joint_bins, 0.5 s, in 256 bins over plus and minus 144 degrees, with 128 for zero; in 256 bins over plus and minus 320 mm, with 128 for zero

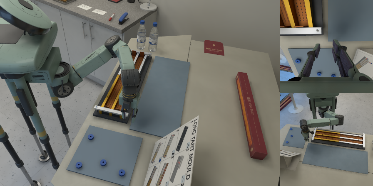R joints -31 116 71 106 59 99 -155, 598 -208 95, 0 0 -100, 96 -28 0, 38. Torso joints 605. Base. Camera 598 -910 933, 5 72 -69, 100 -1 5

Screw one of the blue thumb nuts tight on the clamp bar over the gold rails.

149 128 134 114 132 129 140 80 127 128 128 128
